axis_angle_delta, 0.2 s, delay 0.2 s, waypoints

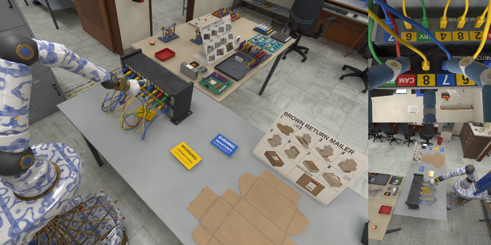R 667 79 210, 72 0 -69, 36 85 37, 51, tips 0 -36 147, 28 16 147, -28 16 147. Base. Camera 166 -582 944, 52 38 -77, 67 -74 8

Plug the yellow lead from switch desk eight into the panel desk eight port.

position: -3.0 -4.8 3.6; rotation: -0.08 0.44 -0.89 3.8; gripper: 5.9; thumb: 0.0 -0.2 0.0; index: 0.5 0.3 0.0; middle: -0.5 0.3 0.0
base: 0.0 0.0 0.0
